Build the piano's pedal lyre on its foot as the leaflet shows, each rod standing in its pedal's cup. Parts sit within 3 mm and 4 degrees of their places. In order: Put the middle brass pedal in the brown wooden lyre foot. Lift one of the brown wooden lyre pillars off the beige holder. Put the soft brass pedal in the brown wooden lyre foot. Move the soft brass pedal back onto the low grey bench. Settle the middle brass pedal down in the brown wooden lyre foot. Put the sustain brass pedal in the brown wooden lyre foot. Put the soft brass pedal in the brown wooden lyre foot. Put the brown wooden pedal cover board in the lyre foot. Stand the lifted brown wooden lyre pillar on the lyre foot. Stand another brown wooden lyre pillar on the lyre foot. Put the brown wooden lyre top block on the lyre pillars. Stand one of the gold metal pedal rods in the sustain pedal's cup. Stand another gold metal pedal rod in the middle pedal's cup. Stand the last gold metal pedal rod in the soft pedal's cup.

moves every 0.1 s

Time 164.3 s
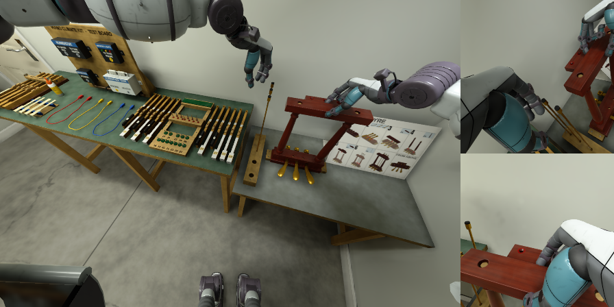C553 R597595384457588520530493595033t521520653i522592654m509556578e667546245 L521572394507600504428508431030t522467654i533417655m509417655e391509332

R500501500t502521497i502481497 L507504502
Rt501507499i501493499 L514508503
R500500500t500499500i500501500 L523512505
R500499500 L528515507
R500498501t500499500 L530516508e528506513
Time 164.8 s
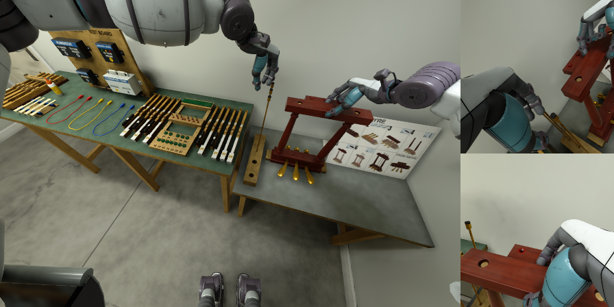C553 R597595384457588520530493595036t521519653i521595654m509556578e667546245 L529577396507600504428508431030t522467654i533417655m509417655e399511336

R500496501t500499500i500500499 L527515507e526504511
R500493500t500497500i500502500 L518513504
R500489499t500493500i500507500m500499504 L509512501
R504482503499499500500t500493500i500510501m500499507 L502507500
R510478508497497501500t501496500i500507500m500501509
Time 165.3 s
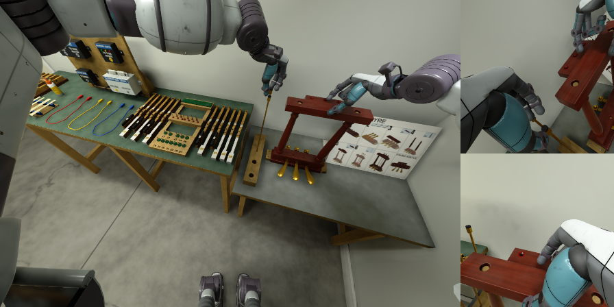C553 R597590384457588519529493595045t521513653i521601655m509555582e666545246 L537583398507600504428508431030t522467654i533417655m509417655e407514340

R522481517495494503500m500500508
R534488526494493505500m500500507
R541497531494492506500m500499505e494502524
R543504532496491507500
R544510529499491507500
